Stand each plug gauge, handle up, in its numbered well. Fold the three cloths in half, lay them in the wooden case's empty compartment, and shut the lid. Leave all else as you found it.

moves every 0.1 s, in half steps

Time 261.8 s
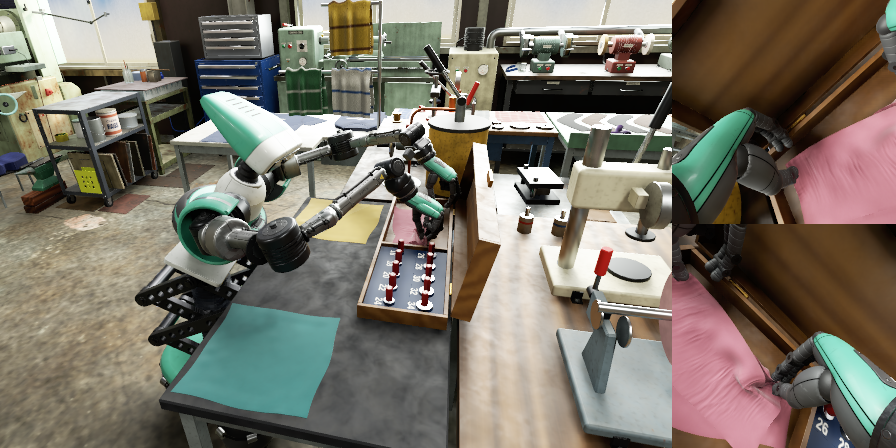C528 R557643497500600500600500492000t514537625i523550625m507552626r490542556l478542551e468617446 L575638539500600500409500541027t515474624i524433625m506430625r490460566l479461559e503617613

L502492498m500502500
L502494500
Lm500501500
hold
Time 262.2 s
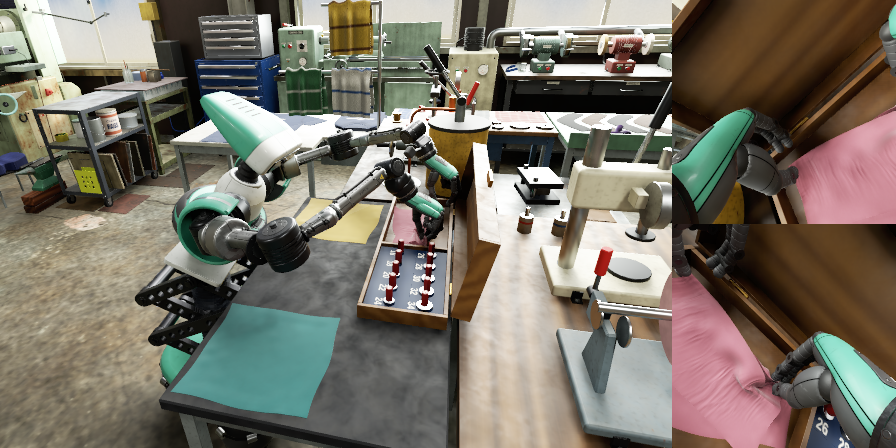C528 R557643497500600500600500492000t514537625i523550625m507552626r490542556l478542551e468617446 L576637539500600500409500541026t515474624i524433625m506432625r490460566l479461559e503616612

hold
L496500501t500506500i500494500m500495500
L492498503t500511500i500489500m500489500
L489498506t500516500i500484500m500484500
L487496506t500517500i500483500m500483500e496494515
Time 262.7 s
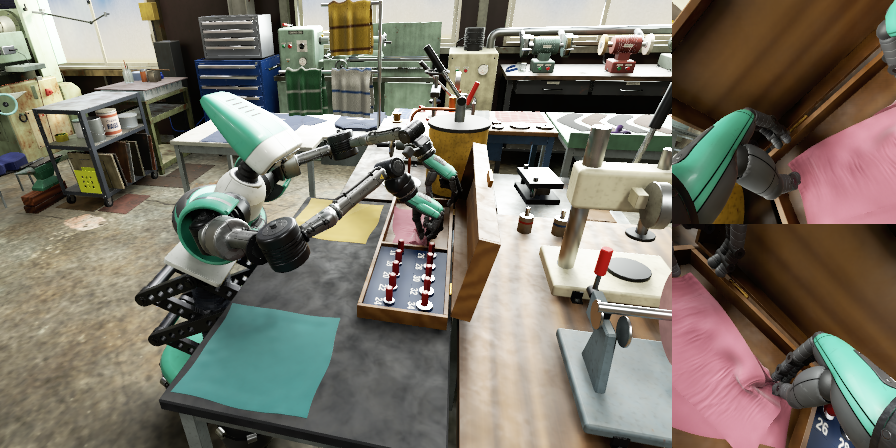C528 R557643497500600500600500492000t514537625i523550625m507552626r490542556l478542551e468617446 L574637540500600500409500541046t515484625i524422625m506422625r490460566l479461559e503616614

L481496509t500518500i500482500m500482500e495492519
L478496512500500502500t501518500i500482500m500482500
L474494512t501514499m500486500
R498502500 L472496515i500493500
